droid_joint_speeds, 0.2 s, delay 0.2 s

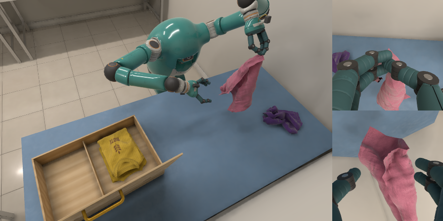R joints 103 93 -64 116 -37 39 66, 498 -109 263, 22 86 -46, -87 39 31, 80, tips 0 -49 146, 12 48 147, -12 48 147. L joints 155 54 -72 85 -98 94 -30, 570 55 513, 78 -4 -62, -7 -100 -1, 0, tips 0 0 141, 12 -2 143, -12 -4 144. Torso joints 385. Base. Camera 946 -669 1030, -48 32 -82, 49 87 5

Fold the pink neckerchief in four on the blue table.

[0.04, -0.10, -0.04, 0.00, -0.11, -0.06, 0.11, 0.42, 0.000, 0.012, 0.000, 0.000, -0.014, 0.000, 0.000, -0.014, 0.000, 0.00, 0.00, 0.00, 0.00, 0.00, 0.00, 0.00, 1.00, 0.000, 0.000, 0.000, 0.000, 0.000, 0.000, 0.000, 0.000, 0.000, 0.000, 0.000, 0.000, 0.00]
